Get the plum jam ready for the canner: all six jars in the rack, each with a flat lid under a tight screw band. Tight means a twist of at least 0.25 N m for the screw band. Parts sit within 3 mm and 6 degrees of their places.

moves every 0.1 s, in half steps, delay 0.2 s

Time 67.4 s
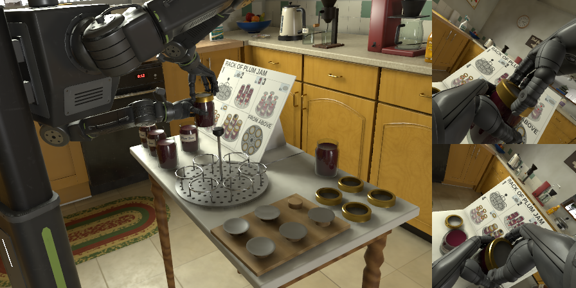C523 R482576537500600498568501573061t514506605i517580606m503579605r489576602l477578591e511495472 L486587537597517485484502401058t512501605i517431605m503430605r489428602l476427591e367594527

R500500500500592496500t498514499i499497501m500488500r500498500 L498494495500454500500t502460498m501513497l501508501
R500498500500558496500e450488539 L500494496500470500500
hold
hold
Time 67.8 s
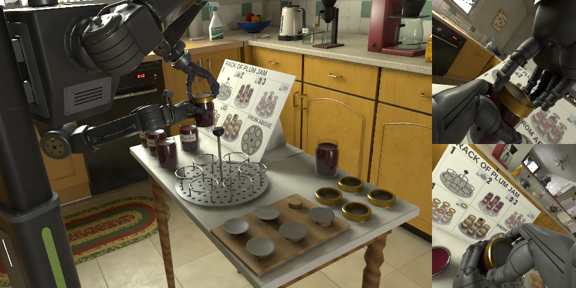C523 R482576537500600498598500518061t515506605i517580606m503579605r489576602l477578591e495486486 L486587538597517516516502401058t511501605i517431605m503430605r489428602l476427591e375597511

R497500497500504500500
hold
hold
Rt498511499i500498500m501492500r501500500
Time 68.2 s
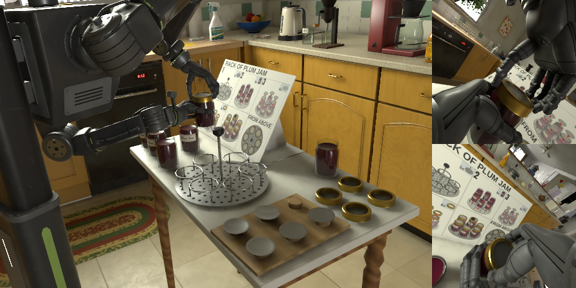C523 R482576537501600498600499505062t513505605i517580607m503579605r489575602l477578591e492486488 L486587538596517523523502403058t512501605i517431605m503430605r489428602l476427591e377597508

R498500499500496500500t500503500i500499500m500498500r501500500
R498500499500480500500t500499500i500501500m500501500r500501500
R496500498500456500500t500499500i500502500m500501500r499501500l500502499 L498496499499502502500
R495498496497420501500t500498500i500502500m500502500r499502500 L498498499499508502500
R494498493497390501500t500498500m500502500r500503500l500503499e561498437 L499498497500518500500
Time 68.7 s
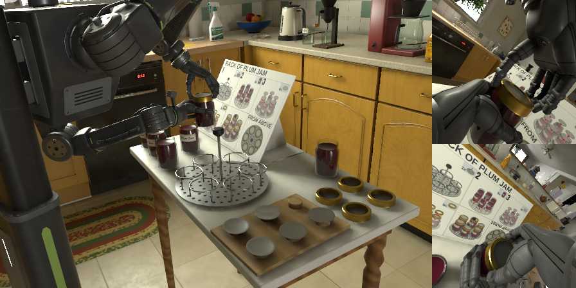C523 R482576538501600498600499509064t514504605i517582606m503580605r490576602l477578591e492485488 L486586538596517523523502403058t513501605i517431605m503430605r489428602l476428591e377597508

R492498492499370502500t499491500i500502499m500506500r500508500l500506497e586516413 L499498497500532500500
R492498492499360502500t499490500i500505499m500504500r500508500l500507497e609546391 L499498497500544500500
R494498493501356503500i501507498r500506500l499505497e613568377 L498498499500550500500
R497498492502356501500i501507498l499504498e599572375 L498496499500554500500
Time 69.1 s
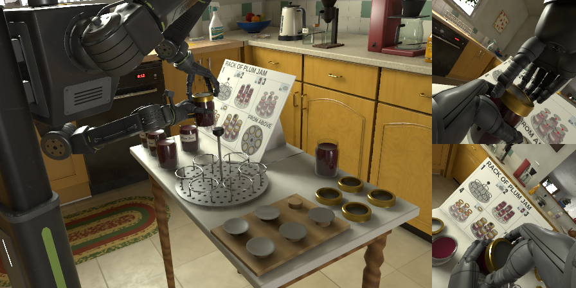C523 R482576537502600497580501561074t513498605i517583606m503585605r489582603l477581589e499485480 L486586537598517513513502401058t513501605i517431605m503430605r489428602l476428591e375597511

R500496491502356501500i500503499e577562385 L498496499500556500500r501507500l503508501
R502496490502358501500e545530413 L496496498500556500500
R502496495503370503500e521506448 L496496500500552500500
R504494500505386504500i500499500e517516466 L495498502500546500500
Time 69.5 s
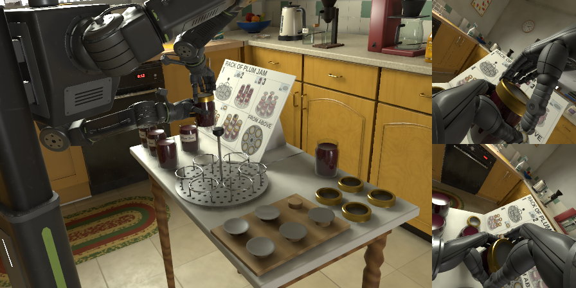C523 R481576536503600496515503599081t513493604i518590604m503586605r489586603l477584588e515494463 L487587536597517486485502401058t513501605i517431605m503430605r489428602l477428591e368595524

R505492504507400503500i500498501e525554474 L495498502500540500500
R505494504505396504500i500497501 L496498500500542500500
R504494502503386503500 L498498499500546500500
R503496499500372504500 L498498499500550500500
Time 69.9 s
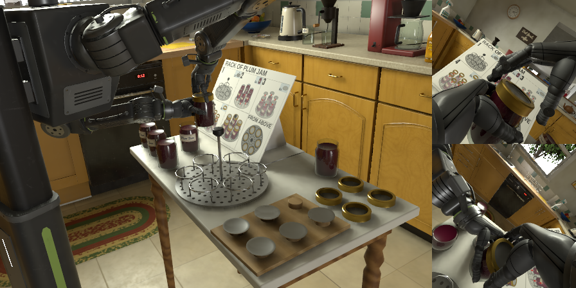C523 R482576535504600498455504589081t513492604i517588604m503586605r489586603l477585588e519497456 L486586536591517462462502408058t513501605i517431605m503430605r489428603l477428591e364589538

R501496498499364506500e495588555 L497498501500552500500
R498496499501372507500 L494496504500548500500
R498496499501392507500 L493496506502540501500
R496496498500424504500 L495496507502528501500
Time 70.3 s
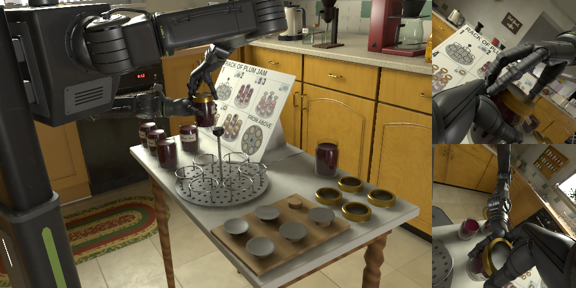C523 R483576535503600499410504543081t513492604i517586605m503586605r489586603l477585588e522513457 L486587534578516440439503421058t513501605i517431605m503430605r489428603l477428591e364581551

hold
hold
hold
R499498497500498500500 L497498497
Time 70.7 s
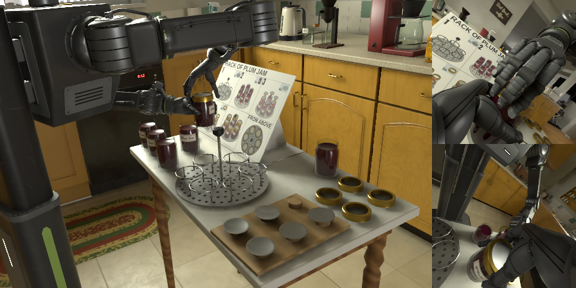C523 R483576536501600500400501504081t513492604i517586605m503586605r489586603l477585588e519518466 L486586535569517429428503431058t513501605i517431605m503430605r489428603l477428591e365573560

hold
Lt499460497l501507501
hold
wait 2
R499500497
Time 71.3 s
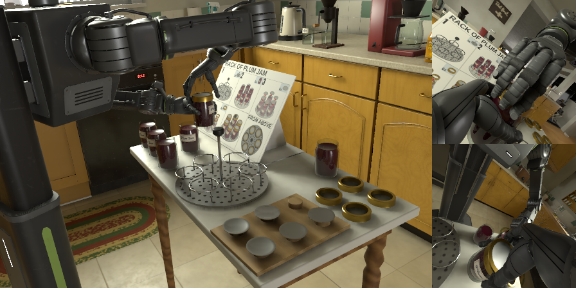C523 R483576535501600500400501503081t513492604i517586605m503586605r489586603l477585588e519519466 L485586534568517429428503431057t514500605i517431605m503430605r489428603l476428591e365573560

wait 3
R499498497t500505500i500496500m500496500r500497500l500496502e498492505
R499496497t500506500i500495500m500495500r500496500e498494504
Rt500505500i500495500m500495500r500496500l500496502
Rt500505500i500495500m500495500r500496500l500496502
Rt500506500i500495500m500495500r500496500l500496502
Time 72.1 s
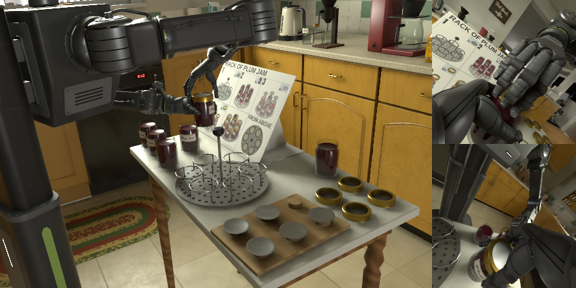C523 R483576535501600500400501503071t513498604i517581605m503582605r489583602l477581589e519518466 L485586534568517429428503431057t514500605i517431605m503430605r489428603l476428591e365573560

Rt500506500i500495500m500495500r500496500l500496502
Rt500506500i501500500m501500500r500496500l500495501
Rt500514500i500493501m500497500r500494500l500498501
Rt501528497i500485500m500492499 Lt498461497r501506499l503507501
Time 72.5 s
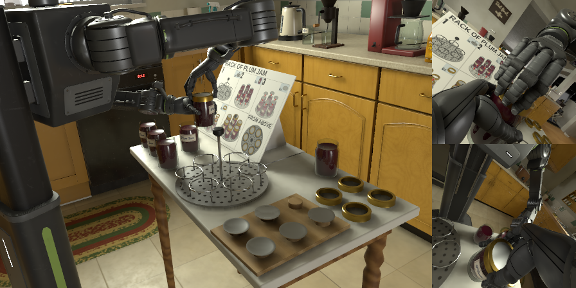C523 R483576535501600500400501503063t513502604i517577605m503578605r489578602l477576592e519518466 L485586534568517429428503431057t514500605i517431605m503430605r489428603l476428591e365573560

Rt502539493i499478499m500487499
R497498497500502500500r500495500
R497498497500516500500t502538491i499477498m500486499l500499500 L499498497500490500500
R499500497500536500500t502538491 L499498497500476500500
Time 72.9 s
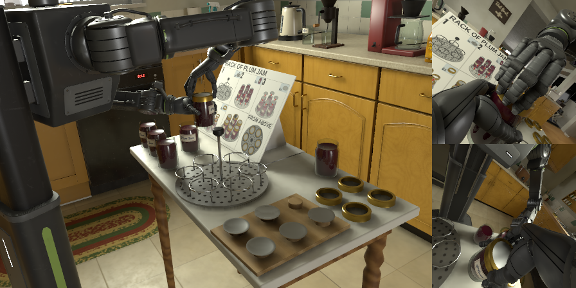C523 R483576535501600500400501503060t513505605i518577605m503578605r489574602l477574592e519518466 L485586535568517429428503431057t513500605i517431605m503430605r489428602l477427591e365573560

R497500497500562500500r501495499e515484456 L500498496500456500500
R496500498500586500500 L500496496500440500500
R495498498502600501500 L497496497500428500500e495594367
R494498499502608501500 L496496498500422500500
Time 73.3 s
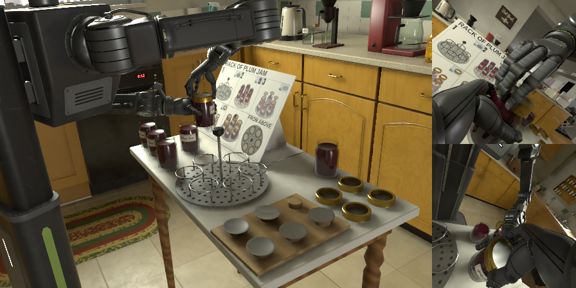C523 R483576535501600499403501523059t514505605i517576605m503577605r489573602l477570593e520517463 L486587535577517438437503422057t513500605i517431605m503430606r489428602l477427591e364577556

R494498499504610502500 L496496500500420500500
R493498501504606502500 L496496500498422499500e536566334
R493498501504586502500 L496496500498434499500l501507501
R494498499503564503500 L494496499500450500500
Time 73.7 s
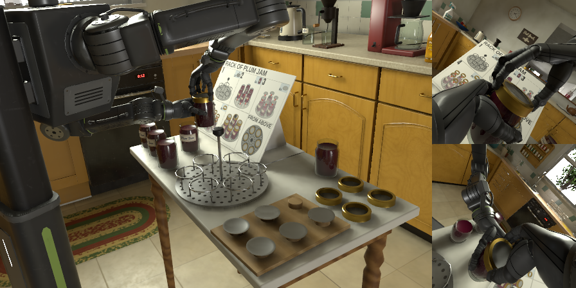C523 R483576535502600499431503572059t514505605i518576605m503577605r489572602l477570593e522509455 L486587536594517472471503404057t513500605i517430605m503430606r489428602l477427591e364591535

R494498499501546503500t500539491m501487499r501495500 L496496500500464500500
R494498499501536503500e494482504 L496496500500470500500
R496498500500534500500 L496496498500474500500
R496498498500532500500e506518496 L496496498500476500500
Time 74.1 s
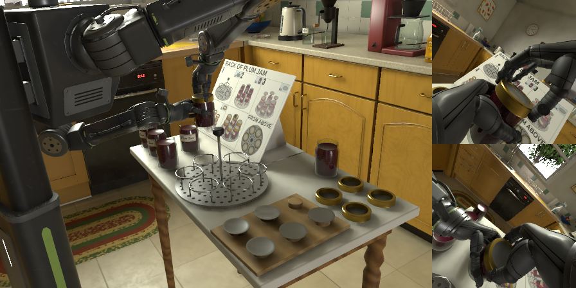C523 R482576535501600499458501591059t514505605i518576605m503577605r489572602l477571593e519498455 L486587537598517496495502400057t512500605i517431605m503430606r489428602l477427591e369597517

R496498498500534500500 L496496498500476500500
R496498500500540500500 L496496498500472500500
R497500501502546501500 L496496498500468500500
R497500501502550501500
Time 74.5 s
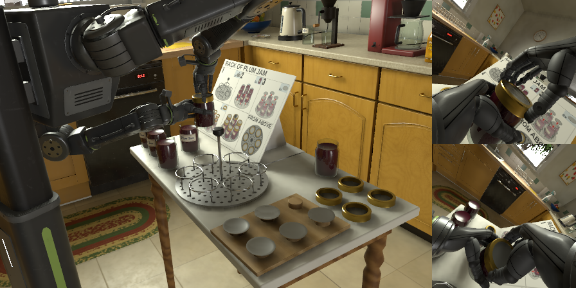C523 R482576535501600499476501597059t513505605i518576605m503578605r490573602l477571593e519499454 L486586537598517510510502401057t512500605i517431605m503430606r489428602l477427591e372598510

R497498501503548499500 L498496499500484500500
R497498501501538498500
R497498503501528498500
R496500500500520500500
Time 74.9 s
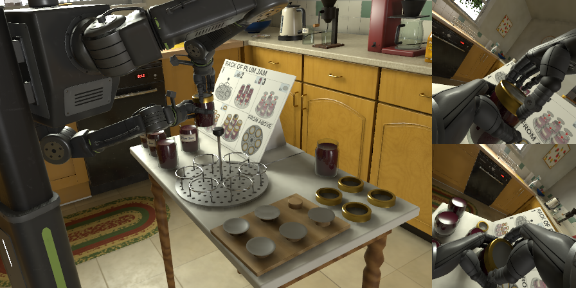C523 R482576536500600500502500600059t513505605i518576605m503577605r490573602l477571593e520502455 L486586537596517522522503403057t512500605i517431605m503430606r489428602l477427591e376598504

R496500500500516500500
R496498498500516500500
R497498501500518500500
R497500501500526500500
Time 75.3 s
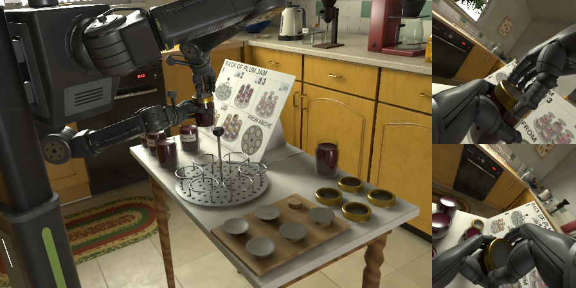C523 R482576536500600499513501599059t513505605i518576605m503577605r490573602l477572593e520503456 L486586538596517523523502403057t512500605i517431605m503430606r489428602l477427591e377598503

R497500501500534500500 Lt501461497i500525495l501508501
R496500500500540500500
R496500500501544498500
R496500500501546498500e489498535
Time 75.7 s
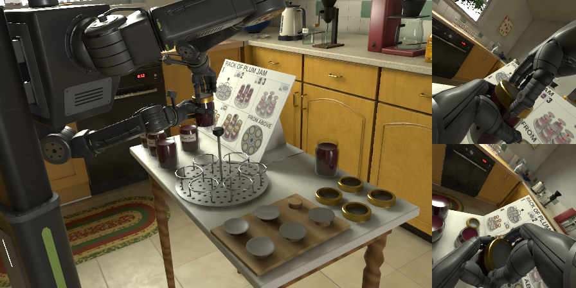C523 R482576536500600499527501596059t513505605i518576605m503577605r490573602l477572593e520504458 L486586538596517523523502403057t512500605i517431605m503430606r489428602l476427591e377598503

R497500501501546498500e482488540
R497500501500546500500
R497500501500546500500
R497500501500546500500t505539491r500495500l500501499e477484542
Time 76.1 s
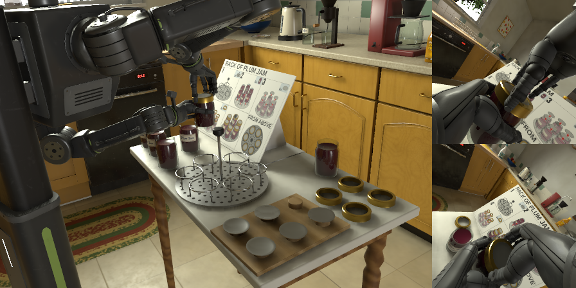C523 R482576536500600499546500589059t512505605i518576605m503578605r490573602l477572593e518504463 L486586537596517523523502403057t512500605i517431605m503430606r489428602l476427591e377597503

R498498499500500500500e500500500 L498498499500500500500
Rt510539491m500486498l500501499
Rt512539491
hold
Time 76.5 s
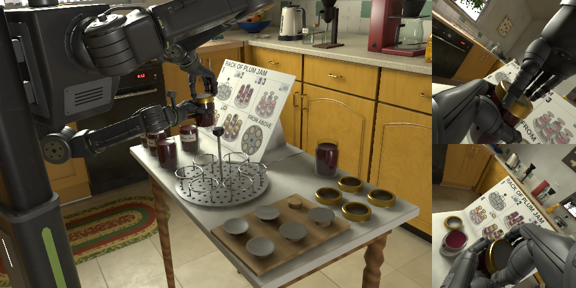C523 R482576537500600499561501579059t508505604i519576605m504578605r489574602l478570593e516502468 L486586538596517522522502403057t512500605i517431605m503430606r489428602l476427591e377597503

hold
R496498500500502500500
R496498500500512500500
R496498500500524500500e488492523
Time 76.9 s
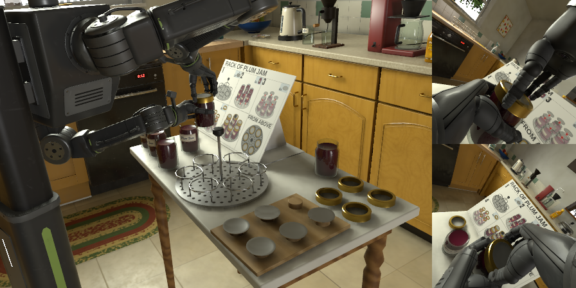C523 R482576536500600499556501583059t512505605i518576605m504577605r489573602l478570593e517503465 L486587537596517522522502403057t512500605i517431605m503430606r489428602l476427591e377598504

R498498499500534500500t509539490i497478498m499487498e476476535
R498498499501538498500e469464541
R498498499501534498500
R496498498500492500500t512539491e505510493 L496498500500500500500
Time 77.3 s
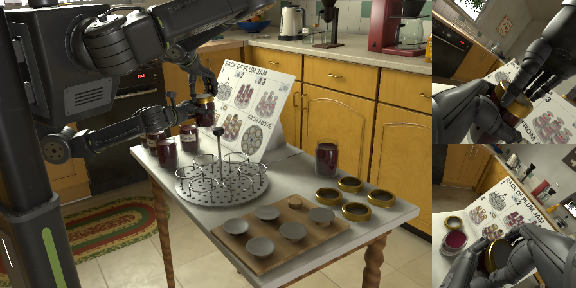C523 R482576536499600499565501576059t510505604i518576605m504578605r489574602l478570593e516502468 L486587537596517522522502402057t512500605i518431605m504430606r489428602l477427591e376598504

hold
R499498497 L498498499
Lt502461497
hold
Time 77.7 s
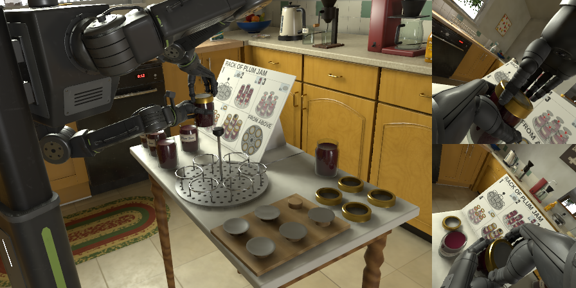C523 R482576537499600499564501576059t513505605i518576605m504578605r489574602l478570593e515501469 L486587537596517520520503402057t512500605i518431605m504430606r490428602l477427591e376598504

Lt501477501i499515499m500508499r500504500l501505501
Lt500496501i500503500m500501500r500501500l500501500
Lt499501500i500499500m500499500r500499500l500499500
Lt499500500m500499500r500498500l500498500
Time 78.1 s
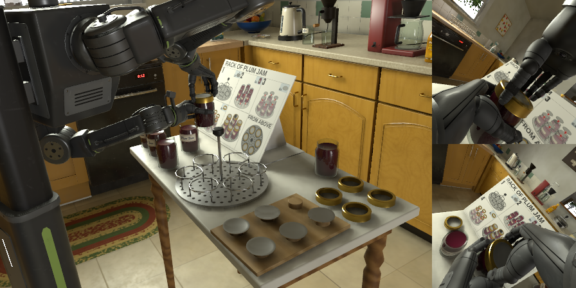C523 R482576537499600499563501578059t514505605i517576605m503578605r489573602l478571593e515502468 L486587537596517520520503402058t513501605i517430605m503430606r489428602l477427591e376598504

Lt500500501i500499500m500498500r500498500l501500500
Rt501538491m501488499r501496500l499502499 Lt500500501i500499500m500497500r500497500l500498500
Rt498538491r501496500 Lt501505499i500491500m500490499r500490500l500492497
Lt502503499i500483498m500483499r500488500l499487494
